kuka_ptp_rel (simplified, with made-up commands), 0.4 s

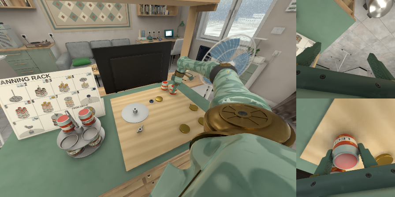R joints 84 83 -85 52 130 -88 -33, 414 -709 47, 15 7 -99, -42 91 0, 57. L joints 91 64 -36 127 154 -153 120, 443 315 309, 43 -1 -90, -1 100 -1, 110. Torso joints 243. Base. Head -52 39. Camera 160 -67 488, 48 -61 -63, -78 -62 0

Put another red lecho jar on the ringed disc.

R: PTP_REL {A1 1.23, A2 0.76, A3 0.79, A4 1.23, A5 -0.52, A6 -1.98, A7 1.69}
R: GRIP(41.0)
L: PTP_REL {A1 -0.11, A2 0.09, A3 0.14, A4 0.04, A5 0.00, A6 0.04, A7 -0.08}
